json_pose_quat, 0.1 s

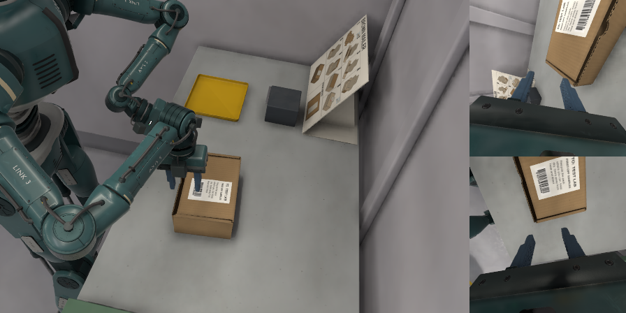R 441 -138 203, 7 1 -100, 100 -1 7, 50. L 407 77 159, 88 -2 -47, -47 0 -88, 50. Base. Camera 552 -803 1016, 0 69 -72, 99 9 8
{"right": {"position": [0.441, -0.138, 0.203], "rotation": [0.021, 0.712, 0.701, 0.032], "gripper": 0.050}, "left": {"position": [0.407, 0.077, 0.159], "rotation": [0.358, -0.604, 0.608, -0.370], "gripper": 0.050}, "base": [0.000, 0.000, 0.000]}

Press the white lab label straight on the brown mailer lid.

{"right": {"position": [0.448, -0.125, 0.196], "gripper": 0.043}}
